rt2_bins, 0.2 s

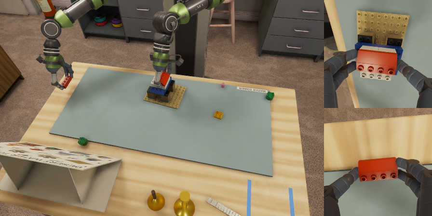R 466 -460 66, 0 -1 -100, -100 -3 1, 57, tips 0 -37 145, 12 37 146, -12 37 147. L 411 -8 112, -7 -1 -100, 99 -12 -7, 62, tips 0 37 144, 12 -42 146, -12 -42 146. Base. Camera 1065 199 816, -57 -20 -80, -24 97 -6

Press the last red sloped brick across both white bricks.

0 126 142 133 126 127 179 169 128 128 128 128 128 128 128 128 128 128 128 134 128 128 128 111 128 134 129 128 126 128 128 126 128 128 128 128
